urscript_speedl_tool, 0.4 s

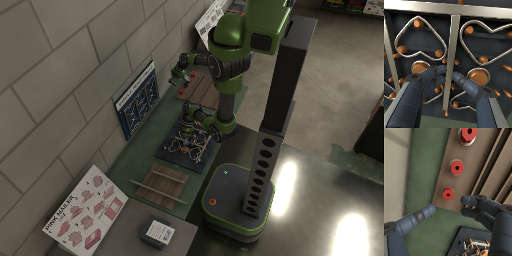R -129 1337 1510, 6 100 0, 100 -6 -3, 42, tips 0 -30 129, 12 29 131, -12 29 131. L -71 1382 1065, 3 100 7, -42 8 -91, 7, tips 0 14 144, 12 -9 146, -12 -10 146. Base. Camera 2211, -3 76 65, 100 4 0

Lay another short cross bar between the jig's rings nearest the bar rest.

speedl(in_tool([0.000, 0.000, 0.000, 0.00, 0.00, 0.00]), a=5) # right
rq_move(170) # right
set_thumb([0.000, 0.000, 0.000]) # right
set_index([0.000, 0.000, 0.000]) # right
set_middle([0.000, 0.000, 0.000]) # right
speedl(in_tool([0.003, 0.000, 0.000, 0.00, 0.00, 0.00]), a=5) # left
rq_move(229) # left
set_thumb([0.000, 0.019, 0.003]) # left
set_index([0.000, -0.018, 0.002]) # left
set_middle([0.000, -0.019, 0.002]) # left
set_base([0.000, 0.000, 0.000])
